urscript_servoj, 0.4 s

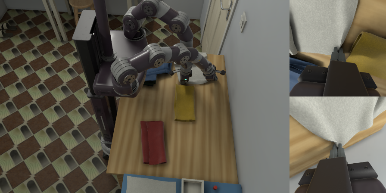R joints -33 80 19 42 -11 7 -128, 588 147 832, 46 27 -84, 5 94 33, 6. L joints -18 42 59 69 -28 14 52, 376 115 815, -2 13 -99, 11 -99 -13, 4. Torso joints 821. Base. Camera 239 -931 2140, -6 56 -83, 100 10 -1
servoj([-0.5762, 1.4042, 0.3310, 0.7251, -0.1941, 0.1173, -2.2413]) # right
rq_move(238) # right
servoj([-0.3120, 0.7267, 1.0379, 1.2069, -0.4897, 0.2528, 0.8991]) # left
rq_move(243) # left
set_torso([0.821])
set_base([0.000, 0.000, 0.0000])

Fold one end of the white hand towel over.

servoj([-0.5754, 1.3901, 0.3532, 0.7185, -0.2247, 0.1183, -2.2042]) # right
rq_move(235) # right
servoj([-0.3037, 0.7197, 1.0411, 1.2154, -0.4970, 0.2463, 0.8863]) # left
rq_move(255) # left
